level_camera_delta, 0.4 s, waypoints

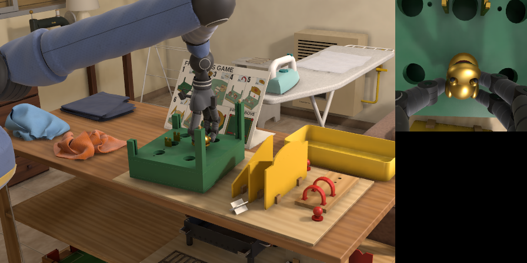R -6 675 1713, -2 100 3, 50 -2 87, 41, tips 0 -33 176, 15 30 178, -15 31 178. Base. Camera 807, -1 35 94, 100 4 0

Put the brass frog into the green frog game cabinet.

R500509500500500500485t500529489i500477493m500478493 B500500500
